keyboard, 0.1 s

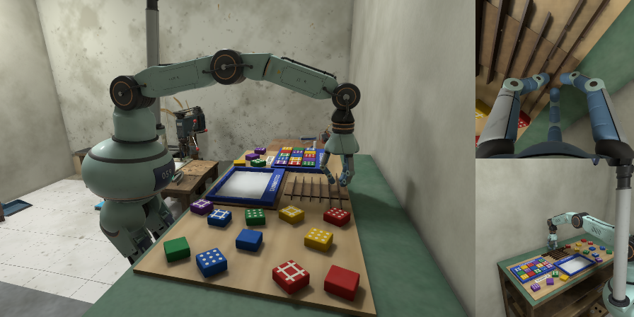R 296 315 765, -1 100 0, 96 1 -27, 21, tips 0 -18 146, 16 9 146, -16 9 146. Base. Camera 366, -1 29 96, 100 5 0

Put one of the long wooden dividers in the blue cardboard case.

> d1 f5 s1
